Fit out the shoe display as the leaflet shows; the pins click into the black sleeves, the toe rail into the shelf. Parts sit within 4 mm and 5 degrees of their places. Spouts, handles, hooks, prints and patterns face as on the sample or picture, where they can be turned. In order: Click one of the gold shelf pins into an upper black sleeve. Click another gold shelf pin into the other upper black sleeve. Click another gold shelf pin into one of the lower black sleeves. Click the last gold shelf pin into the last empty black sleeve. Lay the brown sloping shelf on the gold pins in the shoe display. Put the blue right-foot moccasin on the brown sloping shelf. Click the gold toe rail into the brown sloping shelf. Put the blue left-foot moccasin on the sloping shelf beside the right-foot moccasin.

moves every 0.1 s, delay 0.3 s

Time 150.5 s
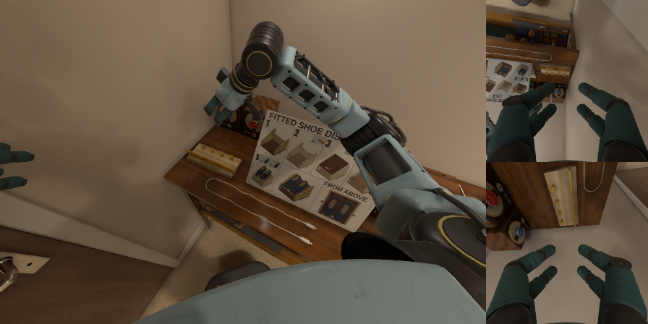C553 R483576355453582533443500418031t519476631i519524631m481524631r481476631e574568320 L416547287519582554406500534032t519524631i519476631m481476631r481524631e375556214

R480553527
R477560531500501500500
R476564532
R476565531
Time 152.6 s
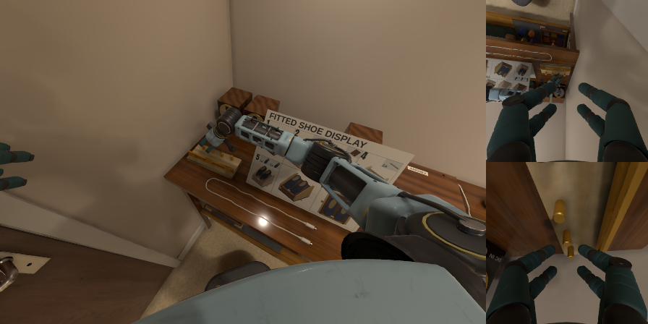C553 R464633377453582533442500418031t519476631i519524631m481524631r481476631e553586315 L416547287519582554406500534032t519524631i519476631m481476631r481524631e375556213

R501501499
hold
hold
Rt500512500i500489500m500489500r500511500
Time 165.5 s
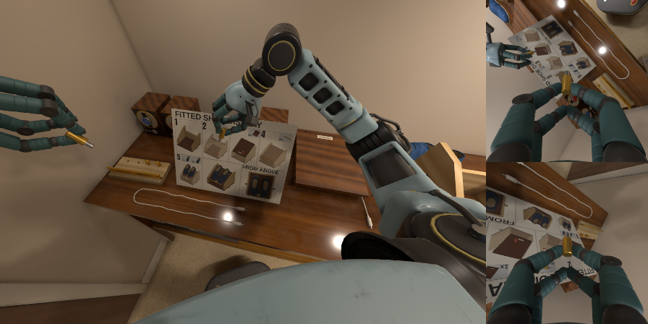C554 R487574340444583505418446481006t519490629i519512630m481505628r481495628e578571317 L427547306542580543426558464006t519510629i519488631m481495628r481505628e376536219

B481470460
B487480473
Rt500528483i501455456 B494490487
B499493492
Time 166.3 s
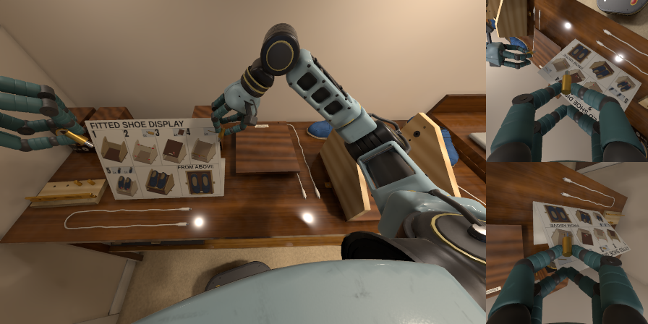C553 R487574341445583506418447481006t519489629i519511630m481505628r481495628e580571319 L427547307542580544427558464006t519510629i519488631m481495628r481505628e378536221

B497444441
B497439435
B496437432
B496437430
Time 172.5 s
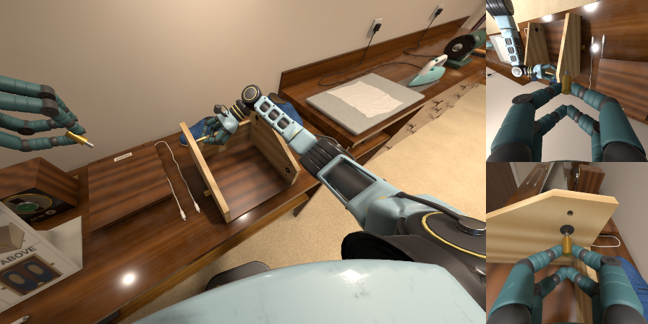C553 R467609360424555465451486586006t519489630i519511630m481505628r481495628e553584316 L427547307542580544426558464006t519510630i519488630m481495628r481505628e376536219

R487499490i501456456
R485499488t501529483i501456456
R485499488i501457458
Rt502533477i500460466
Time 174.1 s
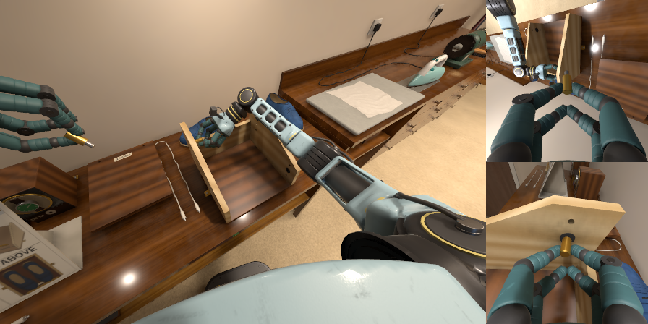C553 R464609359424555465451486586010t518487631i519513631m481507631r481493631e551585316 L427547306541580544426558465006t519511630i519489629m481495628r481505628e376536220

Rt499496500i500504500m500504500r500496500
Rt500495500i500506500m500506500r500494500
Rt500490500i500511500m500514500r500486500
Rt501493501i500508501
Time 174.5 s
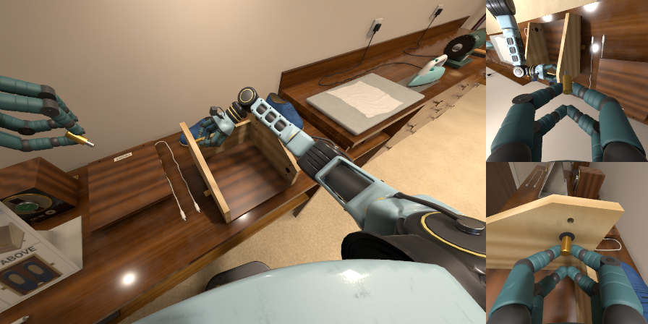C553 R465609359424554465451486586010t518486631i519512630m481508631r481492631e552585316 L427547307542580543426558464006t519511630i519489630m481495628r481505628e376536219

hold
hold
hold
hold
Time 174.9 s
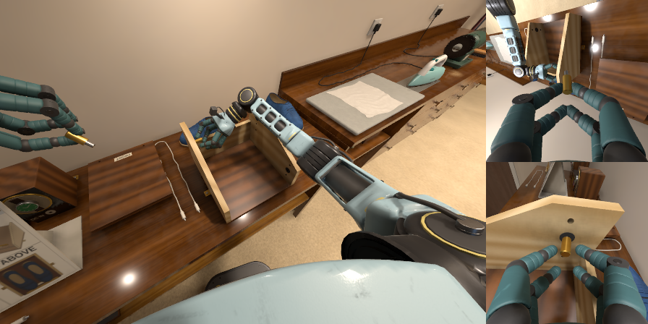C553 R465609359424554465451486586027t518478631i519521631m481520631r481480631e552585316 L427547307542580544426558464006t519511630i519489630m481495628r481505628e376536220

R503496499m500501500
R505494499
R505494499i500501500
hold
hold
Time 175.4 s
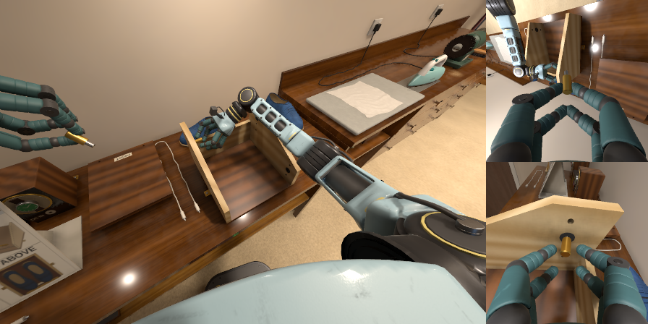C553 R465609359424554465451486586027t519478631i519521631m481522631r481479631e552585316 L427547307542580544426558464006t519511630i519489630m481495628r481505628e376536220

hold
Rt500506499i500495500m500495500r500505500
Ri500489500m500489500r500510500
hold
Rt500504500i500495500m500496500r500504500
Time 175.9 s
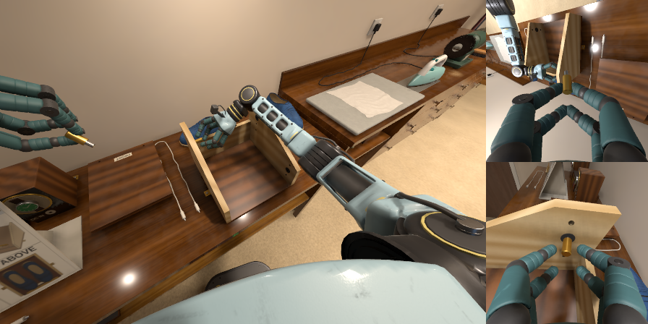C553 R466608359424554465451486586026t519479631i519521631m481521631r481479631e553585316 L427547307542580544426558464006t519511630i519489630m481495628r481505628e376536220

Rt500504500i500497500m500497500r500503500
Ri500501500
Rt500504498i500491496m500492497r500508497
Rt500516492i500473485m500475486r500525486
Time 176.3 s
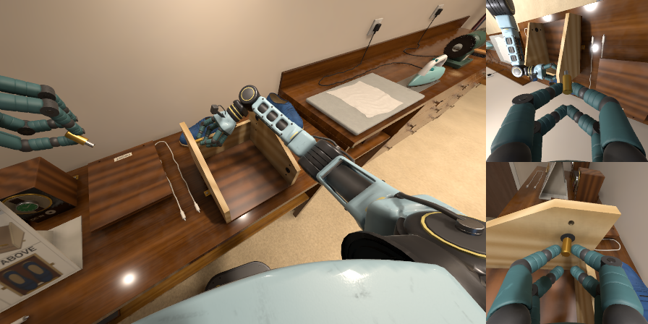C553 R466608359424554465451486586012t519485631i519514631m481513631r481487631e553585316 L427547307542580544426558464006t519511630i519489630m481495628r481505628e376536219

Rt500525485i500461472m500464474r500536474
Ri500462473m500469477r500530477
Rt500523487i500463474m500471478r500529478
hold
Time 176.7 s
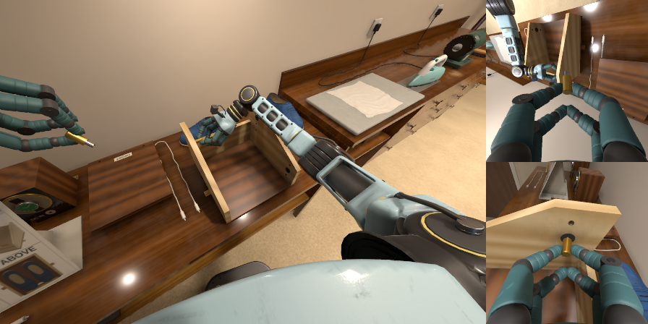C553 R466608359424555465451486586008t519488629i519511630m481505628r481495628e553585316 L427547307542580544426558464006t519511630i519489630m481495628r481505628e376536219

Rm500471478
Lt500469480i500545457
Rt500526484i500459467m500466472r500534472
Rt500529481i500456462m500464467r500536467
Rt500530481i500455461m500463466r500537466
hold
Rt500528482i500457464m500465469r500535469
Rt500523488i500462473m500470478r500530478
Rt500518492i500469481m500477485r500523485
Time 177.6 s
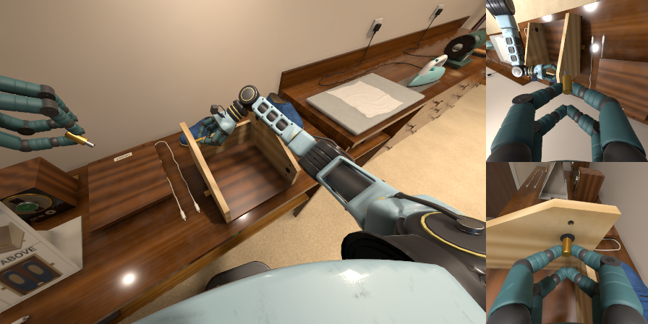C553 R466608359424555465451486586007t519488629i519511630m481505628r481495628e553585316 L427547307542580544426558464006t519511630i519489630m481495628r481505628e376536219

Rt500513495i500476487m500483491r500516491
hold
R501500499499498502500t500514494m500483490
R500501499498497504500
R500502500496495506500
R499503500495494508500
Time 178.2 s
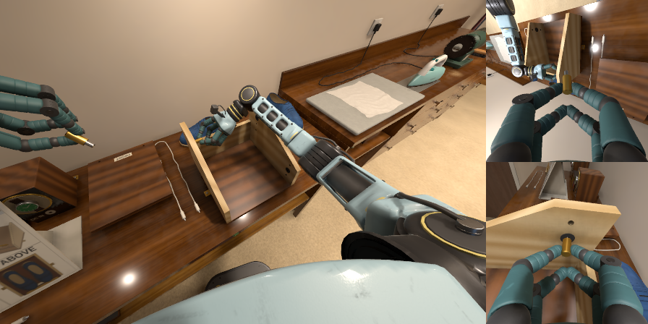C553 R466608359424554465450486586008t519487630i519511630m481505628r481495628e552585316 L427547307542580544426558464006t519511630i519489630m481495628r481505628e376536219

R497502499496495507500
R494501496497496505500
R492500493t500516493i500473485m500480488r500519488
R489500491t500519490i500469481m500476484r500524484
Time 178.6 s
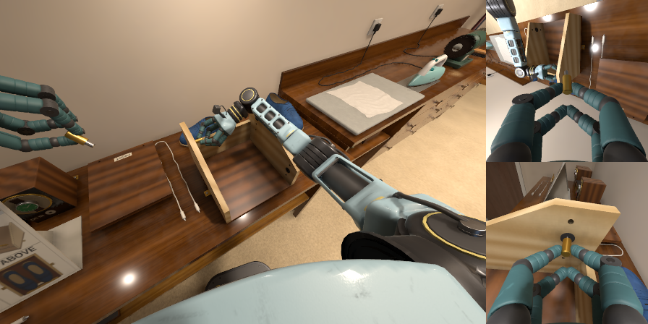C553 R465609359422546457446486583008t519487630i519511630m481505628r481495628e547583316 L427547307542580544426558464006t519511630i519489630m481495628r481505628e376536219

R486499489t500523488i500465477m500472480r500528480
R484499488t500525486i500461472m500468475r500532476
R485498488t500528483i500458467m500465470r500535471
R486499489t501530480i500456461m500462465r500537465
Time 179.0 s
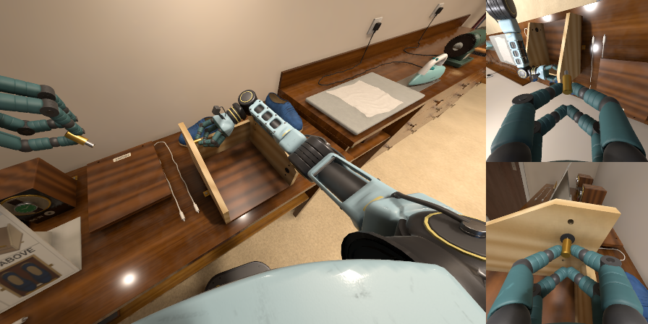C554 R462609358421543455446486583007t518488629i519511630m481505628r481495628e544582315 L427547306541580543426557464006t519511630i519489630m481495628r481505628e375536218

R494498493 Li500545458
R498498496r500537466
R502498499m500463465
R505498500
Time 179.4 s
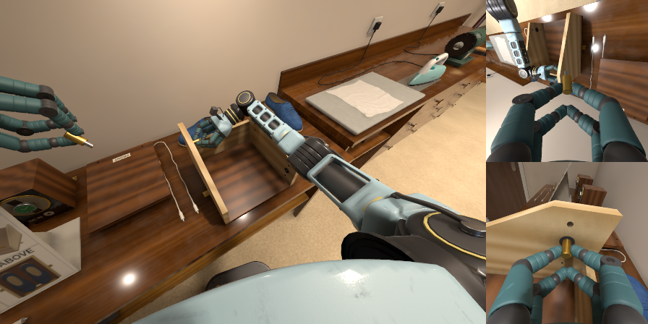C554 R461609357421543455446486583006t518488629i519511630m481505628r481496628e543583315 L427547306541580543426557464006t519511630i519489630m481495628r481505628e375536218

R505498500
R504498500
hold
Rt499527484i500459467m500466471r500534471
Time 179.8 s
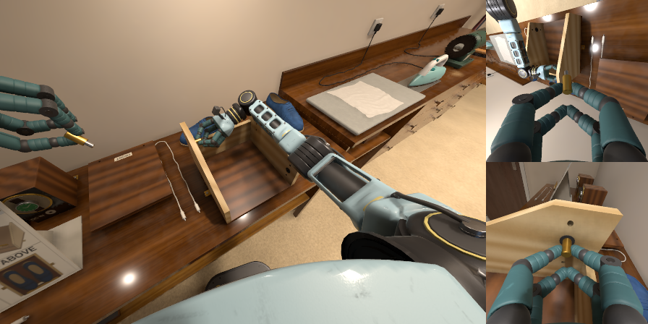C553 R464609359422543455445486583006t519488629i519511630m481505628r481496628e545582316 L427547306542580544426558465006t519511630i519489630m481495628r481505628e377536219

Rt499530480i500456461m500463465r500537465
Rt500524487i500463474m500469476r500530476 L503500500
R503499499t501509497i500486494m500488494r500512494 L508504506502504502500
R503499499t501499500i500501500m500501500r500499500 L515509515506508504500
Rt500497500i500503500m500503500r500497500 L524513527510516507500
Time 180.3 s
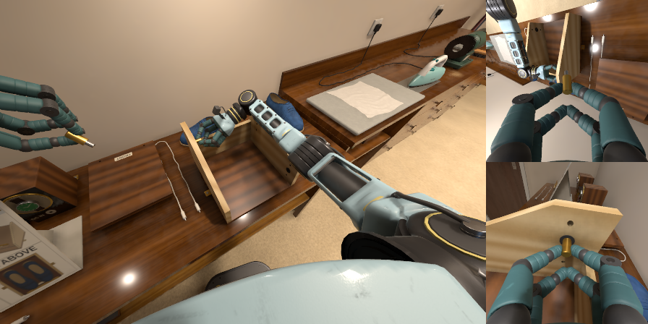C553 R464609359422544455445486582007t518488629i519511630m481505628r481496628e545582317 L427547307542580544427558464006t519511630i519489630m481495628r481505628e377536220

R503497499t500495500i500504500m500505500r500495500 L532514536515522509500
R505491500t500489500i500510499m500513501r500487501 L538512541519527512500
R509483500501500501500t500491501i500510500m500514502r500486502e511496504 L542509540522531514500
R517476500504500501500t500495501i500507500m500512502r500488502e521499504 L542505536524533516500
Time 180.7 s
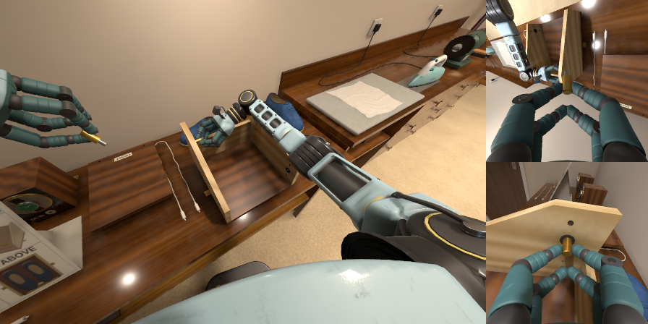C553 R464609359422544455445486582013t519485629i519515631m481508629r481493629e545582317 L432550313543579544420556478006t519511630i519489630m481495628r481505628e377533226

R525471499509499501500m500507501r500493501 L541504531526534517500
R538470497518498501500m500504501r500496501 L537504527527534518500
R548471494527497500500t500500501 L534504524527534518500
R552475492534495499500 L531504522528534519500t500468479i500544459e510499526
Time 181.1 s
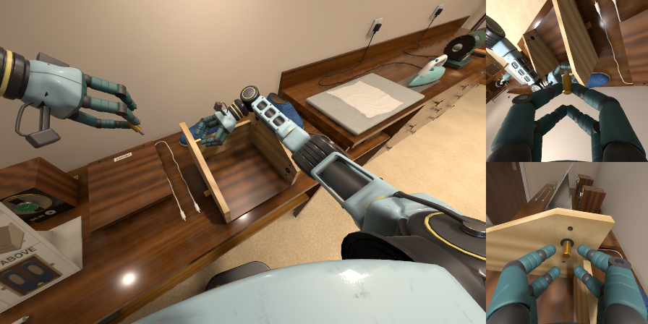C553 R467604359422545457445484582031t519476630i519523631m481521631r481480630e552582317 L445553327547575547412541522006t519511630i519489630m481495628r481505628e381529239

R549477493539493497500m500501500r500499500 L529505520528533519500
R543480494541490495500r500499500 L526507518528532520500
R538481495541489492500 L524508517528531520500
R534482496541487490500 L522508517528531521500
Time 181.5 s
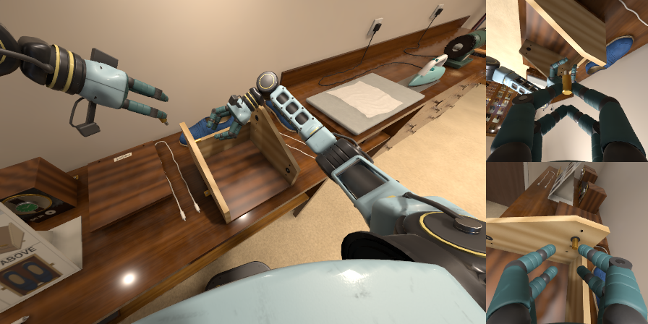C553 R484594358424559474442455567031t519476631i519524631m481523631r481477631e571584314 L458556337551570551427504568006t519511630i519489630m481495628r481505628e384529248

R532483497540487488500 L521509516529531521500
R531483498539486486500 L520510516529531521500
R531483498538485483500 L520510515529530521500
R531482497536484481500 L519511514529529522500
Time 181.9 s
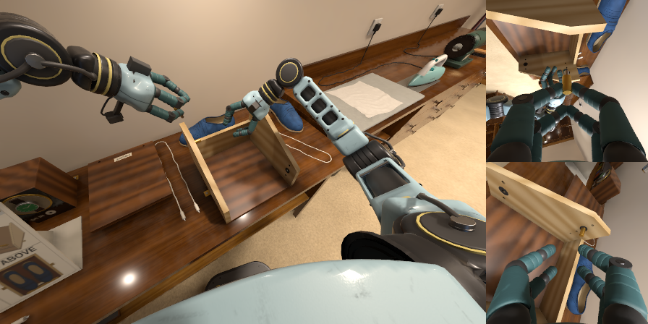C553 R496588357432573494430438536031t519476631i519524631m481524631r481476631e584580311 L465558342553566553456469584006t519511630i519489630m481495628r481505628e387531256

R533482497535484478500 L518511514529528522500
R537482496533484476500 L517513513529528523500
R541483495531485475500 L517514513528527523500e511508516
R546484492527486476500 L517515513528527523500e512507516
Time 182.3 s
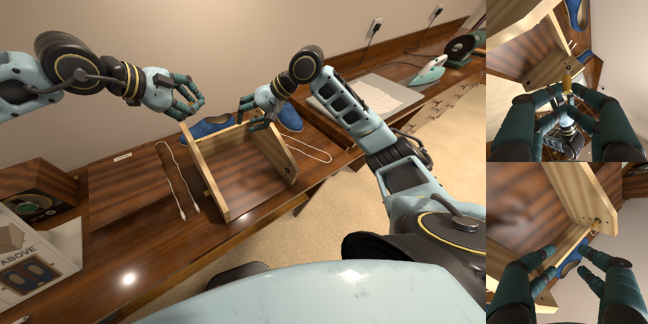C553 R507583357447582520416447494031t519476631i519524631m481524631r481476631e593574309 L472562348556562555499435576006t519511630i519489630m481495628r481505628e390535262

R549486490523488477500 L516515514529526523500
R545488491516491481500 L515515513529526523500
R535491493510494487500 L515517513529526523500
R521494495505497493500 L514518513528525524500
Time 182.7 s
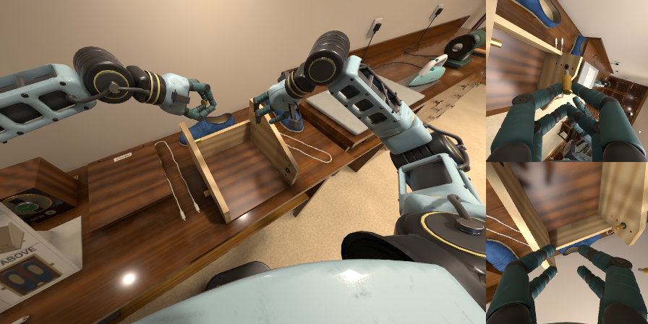C553 R522577356465583543409480464031t519476631i519524631m481524631r481476631e604566303 L478567353558559556540419544006t519511630i519489630m481495628r481505628e394537267

L513519515528525524500
L513521515528525524500
L514522515528525524500
R499499499 L514524515528524524500
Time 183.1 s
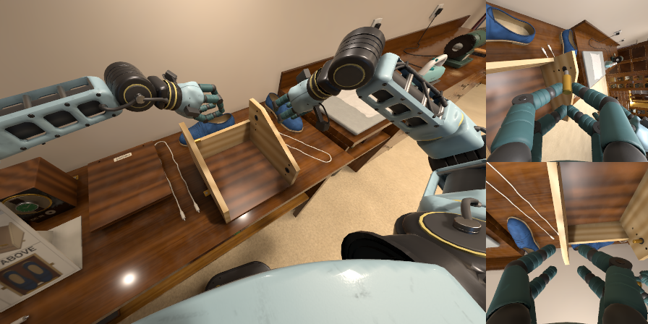C553 R533574355474582551410499456031t519476631i519524631m481524631r481476631e610561297 L483573359560557557569428500006t519511630i519489630m481495628r481505628e397542273

L514526515528524525500
L513530516528523525500
L514533518528523525500
L514538521527523524500
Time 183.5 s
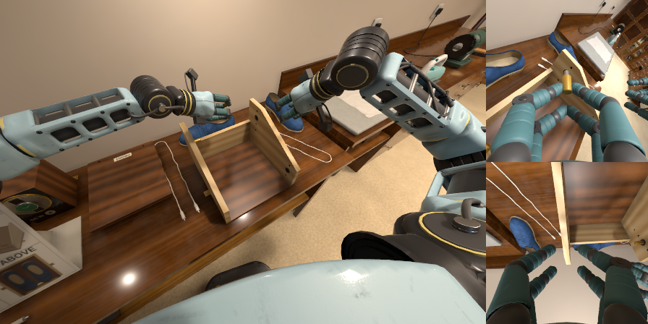C553 R534574354475582551410500456031t519476631i519524631m481524631r481476631e610561296 L488581365561555557580457457006t519511630i519489630m481495628r481505628e403547278

L515542523526522524500
L516544524524520522500
L517543523521517519500
L518533520516513514500
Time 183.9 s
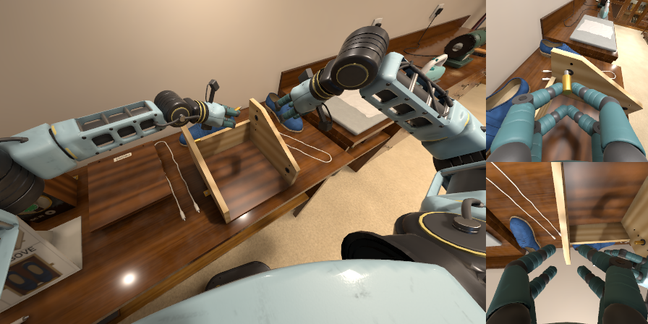C553 R534574355475582551410500456031t519476631i519524631m481524631r481476631e610561296 L494595373561554558567504426006t519511630i519489630m481495628r481505628e411555283

L517521516510508510500
L511509509505504505500i501544460
L505502503
Lt499470481i501543464m500535469r500465469
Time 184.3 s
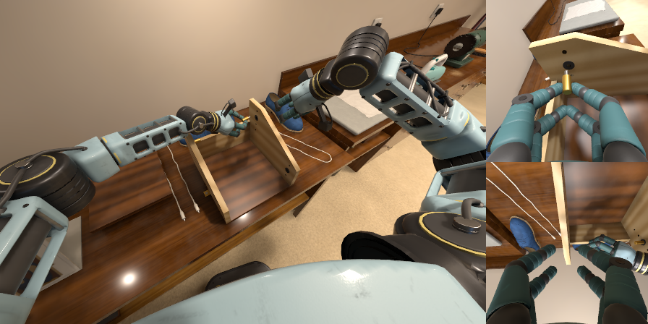C553 R534574354475582551410500456031t519476631i519524631m481524631r481476631e610561296 L500607380561554558551530419006t519511630i519489630m481495628r481505628e423564286

L499499498501499500500t499474485i501538472m500530477r500470477
Lt500480490i501531480m500523485r500477485
Lt500485493i501525486m500516490r500483490
Li501525486
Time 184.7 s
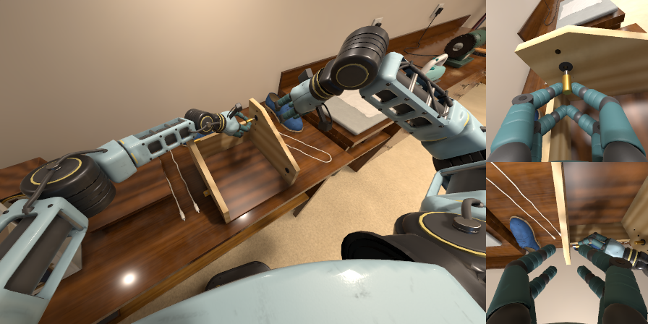C553 R534574354475582551410499456031t519476631i519524631m481524631r481476631e610561296 L502609382561554558548534419006t518511630i519489630m481495628r481505628e426565287

Li501525486m500517490r500483490
Li501525486
R498499498 Li501525486
Li501525486
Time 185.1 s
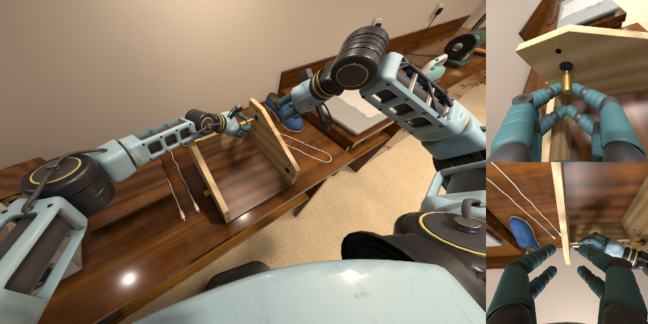C553 R534574354475582551410499456031t519476631i519524631m481524631r481476631e610561296 L502609382560554559548534419007t518512630i519488630m481495628r481505628e426565287

R498499498
hold
hold
hold
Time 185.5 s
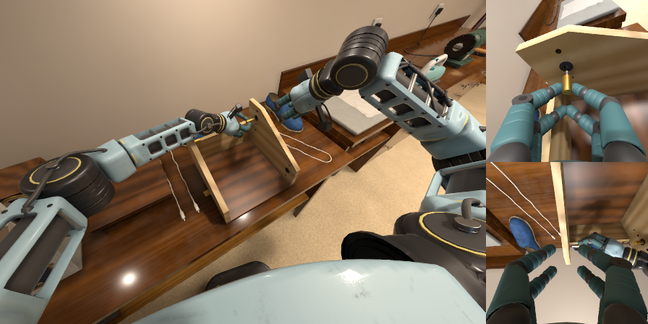C553 R533574354475582551410499456031t519476631i519524631m481524631r481476631e610561297 L502609382560554559548534419007t518512630i519488630m481495628r481505628e426565287

L502499501500502500500
L504499504501503499500
L507500506
L508499506
L510499505
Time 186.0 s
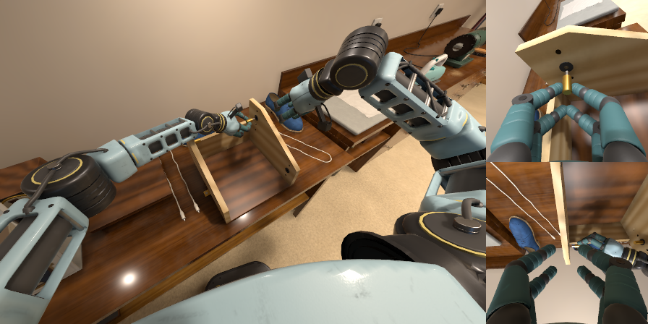C553 R533574354475582551410499456031t519476631i519524631m481524631r481476631e610562297 L503609383561554558547534419007t518512630i519488630m481495628r481505628e427566287

L510499504500500500500
L511499505t501480490i501530482m500522486r500478486
L512499505t501477488i501534478m500526482r500474482
L514499506t501474485i501538473m500530477r500470477
